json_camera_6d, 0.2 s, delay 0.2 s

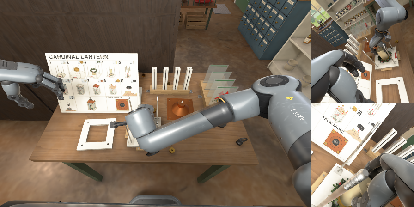R -52 82 630, 0 60 80, 8 -80 60, 36, tips 17 19 123, 26 71 125, 6 72 125, -14 42 57. L -325 -13 422, 1 61 80, -87 39 -29, 64, tips 17 -6 124, 27 -87 125, 6 -87 125, -13 -40 67. Base. Head 1 53. Camera 1497, 0 -60 -80
{"right": {"position": [-0.052, 0.082, 0.630], "rotation": [-0.997, -0.059, 0.047, 0.075, -0.800, 0.596], "gripper": 0.036, "thumb": [0.017, 0.019, 0.123], "index": [0.026, 0.071, 0.125], "middle": [0.006, 0.072, 0.125], "ring": [-0.014, 0.042, 0.057]}, "left": {"position": [-0.325, -0.013, 0.422], "rotation": [0.490, 0.691, -0.531, -0.872, 0.393, -0.292], "gripper": 0.064, "thumb": [0.017, -0.006, 0.124], "index": [0.027, -0.087, 0.125], "middle": [0.006, -0.087, 0.125], "ring": [-0.013, -0.040, 0.067]}, "base": [0.000, 0.000, 0.000], "head": [0.016, 0.921]}

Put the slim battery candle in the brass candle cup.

{"right": {"position": [-0.051, 0.087, 0.636], "rotation": [-0.997, -0.059, 0.047, 0.076, -0.800, 0.595], "gripper": 0.022, "thumb": [0.018, 0.031, 0.121], "index": [0.025, 0.065, 0.123], "middle": [0.006, 0.066, 0.123], "ring": [-0.013, 0.042, 0.057]}, "left": {"position": [-0.325, -0.013, 0.422], "rotation": [0.490, 0.691, -0.531, -0.872, 0.394, -0.292], "gripper": 0.064, "thumb": [0.017, -0.007, 0.124], "index": [0.027, -0.087, 0.125], "middle": [0.006, -0.087, 0.125], "ring": [-0.013, -0.041, 0.066]}, "base": [0.000, 0.000, 0.000], "head": [0.016, 0.921]}
